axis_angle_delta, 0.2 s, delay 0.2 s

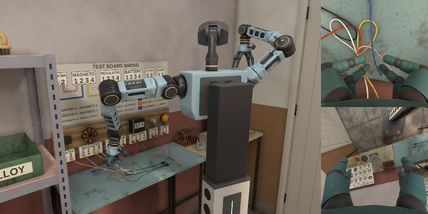R 266 -393 625, 0 0 -100, 0 100 0, 112, tips 19 -66 131, 19 66 131, -19 66 131, -19 -66 131. L 295 480 76, 13 8 -99, -54 84 0, 29, tips 19 23 109, 19 -23 109, -19 -18 131, -19 18 131. Base. Camera -946 686 692, 90 -37 -22, -38 -93 -1

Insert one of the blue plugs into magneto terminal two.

right position: 0.0 0.0 0.0; rotation: -0.70 0.72 0.02 0.1
left position: -0.1 -0.5 -3.3; rotation: -0.37 0.54 -0.76 7.4; gripper: 3.0; thumb: 0.0 0.1 0.0; index: 0.0 -0.1 0.0; middle: 0.0 -0.1 0.0; ring: 0.0 0.0 0.0
base: 0.0 0.0 0.0
